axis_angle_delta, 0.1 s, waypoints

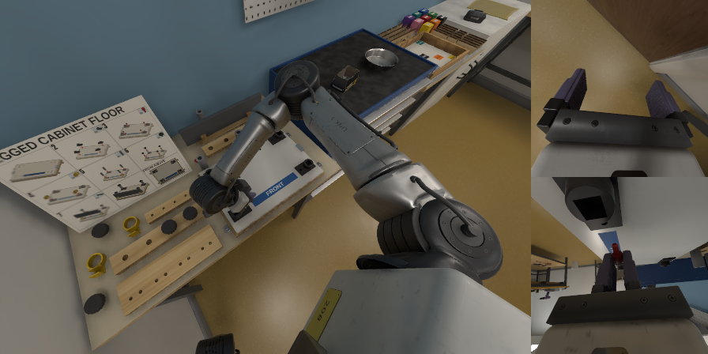R 384 -187 930, -13 -54 -83, 98 -21 -2, 14. L 78 363 393, -31 44 -84, 93 31 -19, 94. Base. Head -51 62. Camera 200 -50 1470, 30 -37 -88, -78 -63 0

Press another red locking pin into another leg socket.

right position: -0.9 1.4 0.3; rotation: -0.95 0.12 -0.28 7.9; gripper: 1.2
left position: 0.0 -0.1 0.0; rotation: 0.32 -0.04 0.95 0.9
base: 0.0 0.0 0.0
head: 0.1 0.0
